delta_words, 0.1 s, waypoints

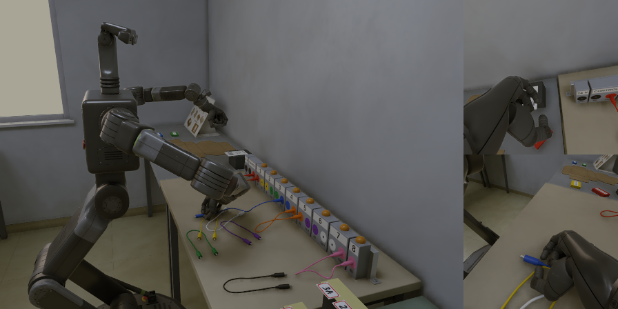R -106 657 1264, -44 88 -15, -32 0 95, 6, tips 19 32 105, 18 62 107, 6 43 74, -10 40 66, -21 39 60. L -59 419 1771, 20 95 -25, -78 0 -62, 13, tips 17 -27 107, 18 -67 108, 6 -43 74, -10 -41 66, -22 -39 59. Base. Camera 652, 0 30 95, 100 -1 0

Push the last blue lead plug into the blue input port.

R down 2 tipaway 0 open 1t498499502i500501501m500500500r500500501l500500500 L right 0 tipaway 0 close 1t500500500i500500500m500500500r500500500l500500499 B500500500
